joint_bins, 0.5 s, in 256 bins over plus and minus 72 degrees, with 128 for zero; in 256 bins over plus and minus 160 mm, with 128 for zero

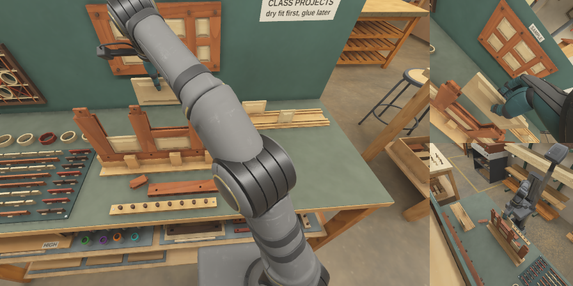R joints -48 23 -19 51 -12 77 33, 499 262 1207, -1 0 -100, 100 -1 -1, 10, tips 13 28 105, 20 51 105, 5 50 105. Torso joints 523. Base. Head -5 48. Camera 18 153 1493, 67 -6 -74, -9 -100 0

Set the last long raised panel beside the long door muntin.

127 126 128 135 127 124 130 0 128 128 128 128 128 128 128 128 128 128 128 128 128 128 128
